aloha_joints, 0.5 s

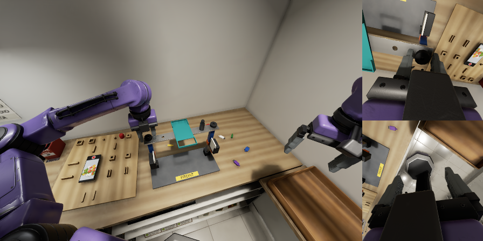R joints 157 63 47 115 80 120 -158, 407 -288 357, 0 0 -100, -34 -94 0, 94. L joints 98 62 97 117 -37 -125 -50, 438 235 260, 0 0 -100, -51 86 0, 41. Torso joints 823. Base. Camera 130 19 684, 71 17 -69, 23 -97 0
[1.703, 1.091, 1.691, 2.041, -0.640, -2.182, -0.876, 0.43, 2.733, 1.104, 0.827, 2.008, 1.399, 2.097, -2.756, 1.00, 0.823, 0.000, 0.000, 0.000]

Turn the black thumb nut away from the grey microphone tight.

[1.881, 1.091, 1.495, 2.040, -0.651, -2.075, 0.229, 0.43, 2.734, 1.104, 0.827, 2.008, 1.399, 2.097, -2.757, 1.00, 0.822, 0.000, 0.000, 0.000]
